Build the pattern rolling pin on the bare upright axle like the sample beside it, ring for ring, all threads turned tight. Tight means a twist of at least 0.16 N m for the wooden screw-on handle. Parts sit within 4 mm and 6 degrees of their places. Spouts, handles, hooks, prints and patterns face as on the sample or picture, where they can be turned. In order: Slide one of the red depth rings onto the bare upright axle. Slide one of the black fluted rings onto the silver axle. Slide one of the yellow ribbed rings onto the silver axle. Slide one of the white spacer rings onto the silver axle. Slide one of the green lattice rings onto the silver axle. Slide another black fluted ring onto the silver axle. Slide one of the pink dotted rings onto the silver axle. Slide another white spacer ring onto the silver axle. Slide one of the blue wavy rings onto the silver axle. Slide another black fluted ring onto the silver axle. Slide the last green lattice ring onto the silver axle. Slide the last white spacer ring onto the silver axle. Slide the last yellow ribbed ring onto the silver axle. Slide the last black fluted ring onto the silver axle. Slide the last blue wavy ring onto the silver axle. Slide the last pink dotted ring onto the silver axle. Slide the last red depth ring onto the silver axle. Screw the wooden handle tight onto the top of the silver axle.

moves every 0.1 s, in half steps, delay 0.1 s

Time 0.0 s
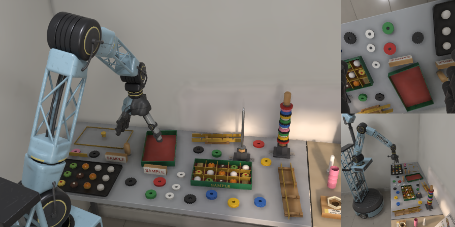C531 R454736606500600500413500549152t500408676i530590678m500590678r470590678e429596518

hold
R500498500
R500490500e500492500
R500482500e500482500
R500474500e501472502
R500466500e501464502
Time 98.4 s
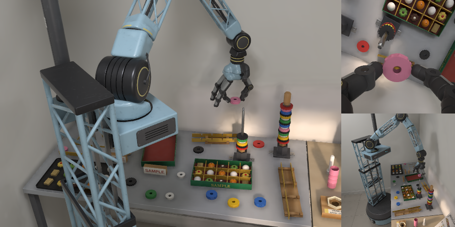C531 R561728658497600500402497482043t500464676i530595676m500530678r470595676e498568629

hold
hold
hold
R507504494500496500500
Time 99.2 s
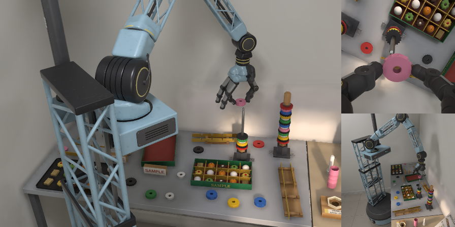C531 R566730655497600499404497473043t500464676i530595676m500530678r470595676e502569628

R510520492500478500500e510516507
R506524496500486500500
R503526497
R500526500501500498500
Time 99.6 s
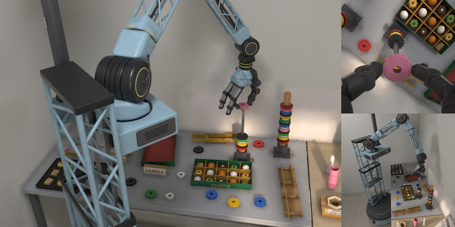C531 R568734653497600499410497457043t500464676i530595676m500530678r470595676e505573629

R497528501
R498532499505500503500
R503536497515500507500
R505538494522500510500e585504449
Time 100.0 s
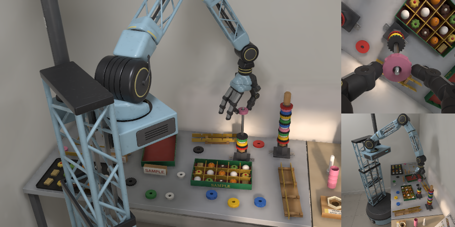C531 R568741653497600500410497457043t500464676i530595676m500530678r470595676e509577629

R503536493527500513500e597508437
R501534494531500514500e603514429
R502534495532500517500e603522424
R503536493534500518500e601532423
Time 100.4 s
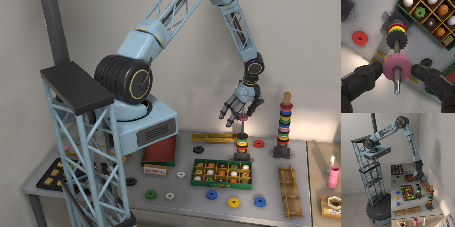C531 R568749653489598518410498456043t500464676i530595676m500530678r470595676e527579618

R503538493535500516500e598544426
R503542495529500513500e584552437
R502550496522500510500e567558454
R501558498513500506500e549560474
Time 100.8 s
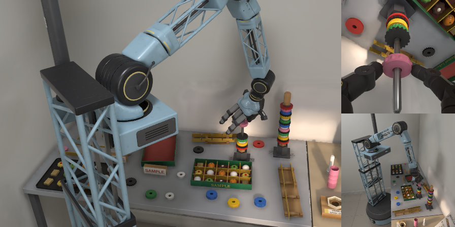C531 R569757652478589539410497456043t500464676i530595676m500530678r470595676e547588604

R500562500e534558489
R498552499
R498534499
R500516500
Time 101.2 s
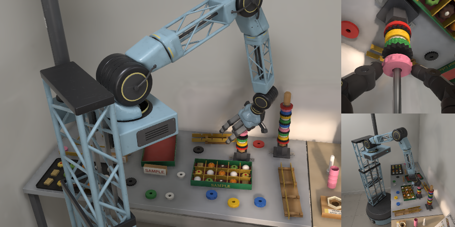C531 R569770652476587544410497456043t500464676i530595676m500530678r470595676e554600601

hold
R500500500
hold
hold
Rt500504500m500495499
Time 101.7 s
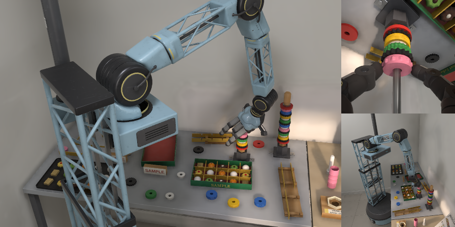C531 R569772652476587544410497456043t500464675i530595676m500530678r470595676e555602601

Rt500499500m500500501
Rm500501500
Rt500499500
Rt500499500m500501500
Rt500498500m500501500
Rm500502500
Rt500500499m500500499
R500498500t500497500i500511494m500504500r500511494
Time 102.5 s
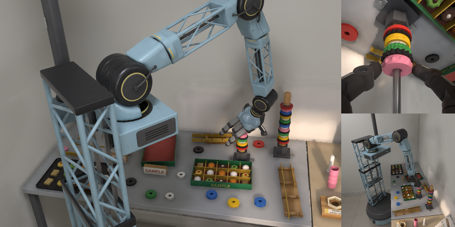C531 R569772652476587544410498456048t500462676i530595676m500533678r470595676e555602601

R501496498t500494500i500517491m500507500r500517491
R501492498t500495500i500520488r500517490
R500488500t500497500i500516489r500516489
R500490500i500512490r500514490
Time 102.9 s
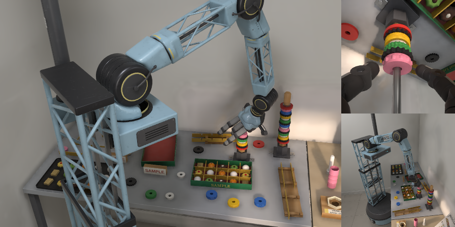C531 R569771652476587544410498456058t500457676i530613667m500539678r470611667e555601601

Ri500509492r500511492
R498498499i500506495m500501500r500506495
Ri500504497r500502498
Rr500501499
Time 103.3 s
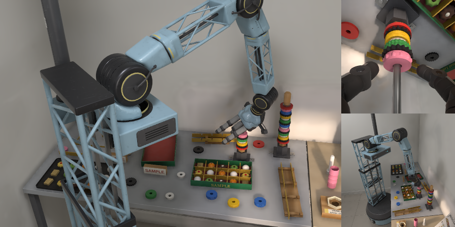C531 R569770652476587544410498456060t500457675i530624658m500540678r470623659e554600601

Rr500504496
Rt500499501m500501500
Rt500491503m500509502
R500500500t500475505m500525504r500504496
Rt500460502m500535502
Rt500462499m500534499r500503497
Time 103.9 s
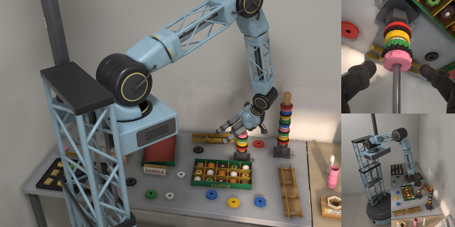C531 R569770652476587544410498456078t500449678i530625657m500550681r470622660e554600601

Rt500470495m500528496
Rt500485496
Rt500492497
Rr500503497
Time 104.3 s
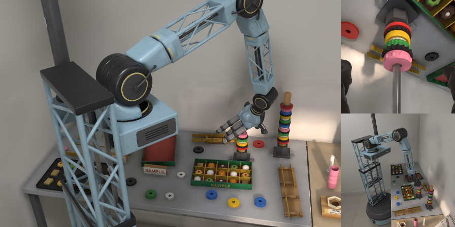C531 R569770652476587544410498456152t500411677i530625657m500588679r470621660e554600601

R501500498t500500499m500499499r500504496
R501496487t500504500m500495500r500504496
R502490472500502500500t500508500m500492500
R493484448498506499500t500510500m500490500
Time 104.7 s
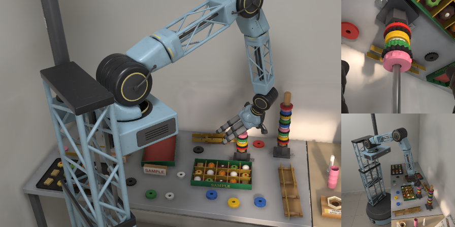C531 R569769651476587544410498456152t500410676i530625657m500588678r470620661e555600601

R481482432496510498500t500511500m500489500
R463486428495516496500t500509499m500489499
R450492431493520497500t500507500m500489500
R446496440490520498500t500506500m500490500
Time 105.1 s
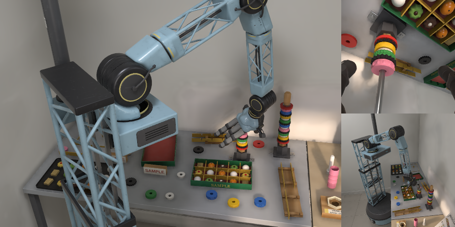C531 R566767640480588544408498461132t500421677i530625657m500576678r470620661e558593591

R448500454490520498500t500506500m500490500e490480502
R449502461492520498500t500507499m500489500e466484550
R450504466492520498500t500508499m500488500e452488570
R443506465490522498500t500508499m500488500e450494571
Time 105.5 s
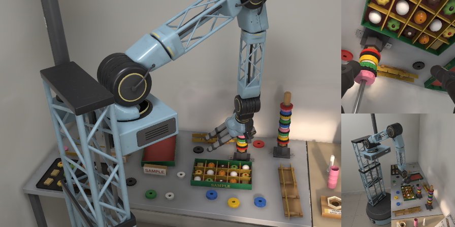C531 R554766627489591540402498478109t500429676i530625657m500561678r470620661e555588591

R439506461488526497500t500508500m500488500
R432508460487530499500t500509500m500488494
R427512462486532498500t500509500m500488489
R424516463485534500500t500510500m500489485
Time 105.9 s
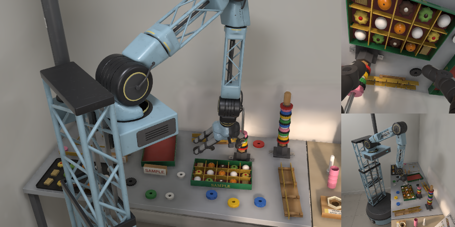C531 R541767618498594534400499498085t500438676i530625657m500547677r470620661e544587607

R424516465485536500500t500510500m500496493
R424518465486534502500t500509498m500497492
R425520468486534502500t500510493m500498496
R424524469485534504500t500511488m500498496
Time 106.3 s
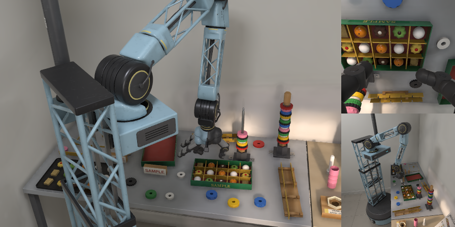C531 R524771610505597524403500524064t500449676i530625657m500536664r470620661e531592623

R421526470487534505500t500511484e461536546
R419528470486534507500t500508494i500499501m500498499r500504496e469540539
R418530467488534508500t500497502i500499500m500500499r500505496e473546536
R414536467488532508500t500498501i500500499m500501500e479558532
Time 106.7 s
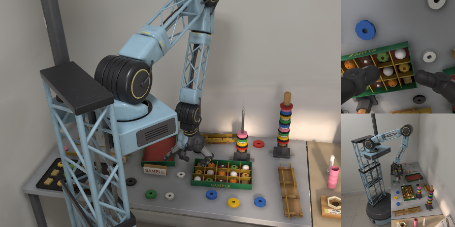C531 R507777603507599512413500549048t500463661i530625657m500534660r470620661e522601634

R411542468490530508500t500501495i500501499m500501500e481568531
R418546469491526509500t500502499i500500501m500497500r500503498e488574525
R430546470492522507500t500499501i500501500m500500501r500502498e494576517
R449538477496516505500t500501498
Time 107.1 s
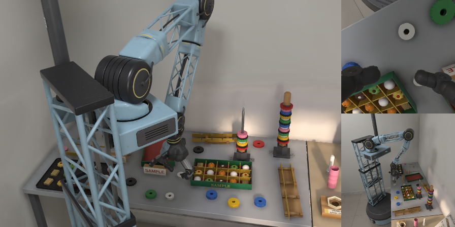C531 R488785595503600503426500567048t500462660i530625656m500534660r470623658e517615641

R469526486498508504500t500502497m500501500
R486512492
R495504496499502502500t500501498
hold
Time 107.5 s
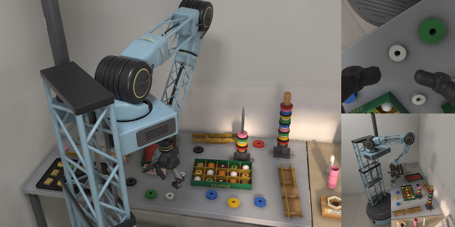C531 R481792591501600500432500573047t500463659i530625657m500534660r470624657e517625643

hold
R500510500t500499500m500499500
R500526500t500503500m500496500
R501546498501498503500t500504500
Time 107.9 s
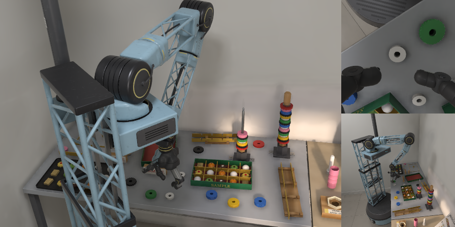C531 R481792591500600500432500574046t500464658i530625657m500534660r470624657e517626642

R501562498503498503500
R501564498t500502500m500499500
R500556500t500501500e510560498
R499540502t500501500
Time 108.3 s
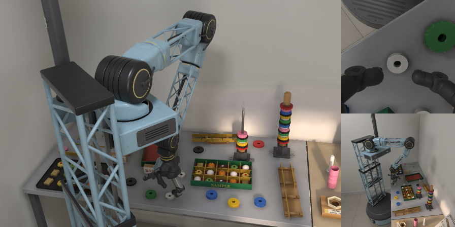C531 R481805591499600501432498573039t500467658i530625657m500530660r470624657e520639642

R502524501
R501510498
R500504500
hold
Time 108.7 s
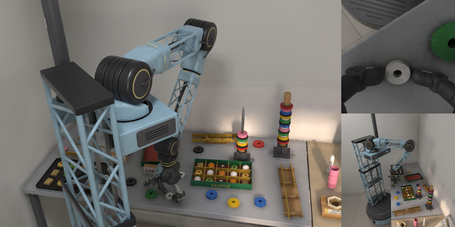C531 R481811591499600501432498573039t500468658i530625657m500530660r470624657e520645641

Rt500502500m500499500
Rt500505500m500495500
hold
Rt500504500m500495500
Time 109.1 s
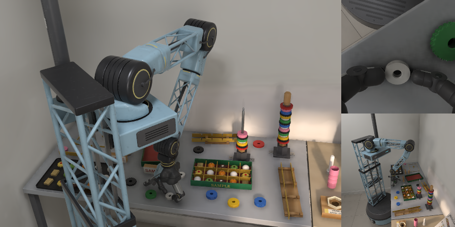C531 R481811591499600501432498573034t500470658i530625657m500528660r470624657e520645641

Rt500499500m500499500
Rt500500499i500498501m500497499r500498501
Rt500501499i500495504m500495498r500494505
Ri500494505m500496498r500493506
Rt500503499i500492506m500495499r500493505
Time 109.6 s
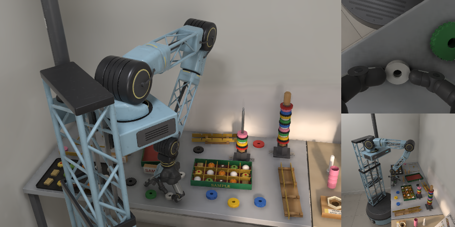C531 R481811591499600501432498573031t500471658i530622659m500525660r470621660e520645641

Ri500492506m500496499r500492506
Ri500492506r500492506
Rt500503499i500493505m500496499
Rr500495503
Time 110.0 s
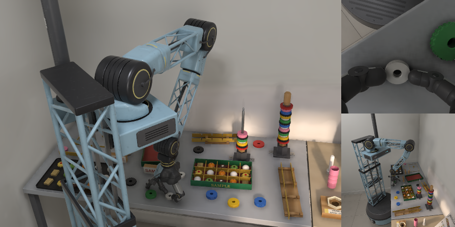C531 R481811591499600501432498573030t500471658i530614665m500524659r470613666e520645641

R500500500i500496503
R502492501
R505482503
R514470508500502500500t500504499i500498501m500495499r500498501
